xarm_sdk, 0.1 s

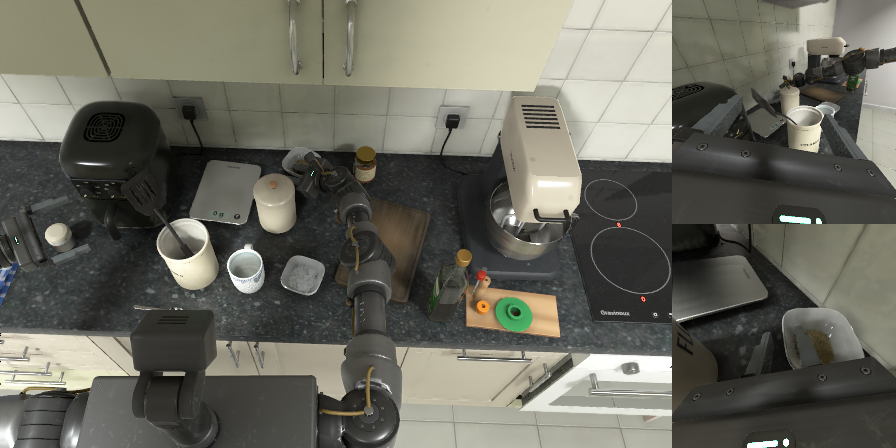R 846 -94 38, 56 67 -48, 83 -48 30, 31. L 492 352 298, 51 -86 -7, -83 -47 -30, 110. Base. Camera -113 -193 1223, 55 -2 -84, -1 -100 2
right.set_servo_cartesian([845.6, -94.0, 38.0, 148.0, -55.6, 87.2])
right.set_gripper_position(240)
left.set_servo_cartesian([492.3, 352.0, 298.1, -103.0, -71.9, -137.0])
left.set_gripper_position(850)
base.move(0.0, 0.0, 0.0)

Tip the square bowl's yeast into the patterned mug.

right.set_servo_cartesian([846.2, -93.2, 36.9, 147.9, -55.5, 87.2])
left.set_servo_cartesian([492.1, 351.7, 298.3, -103.0, -71.9, -137.0])
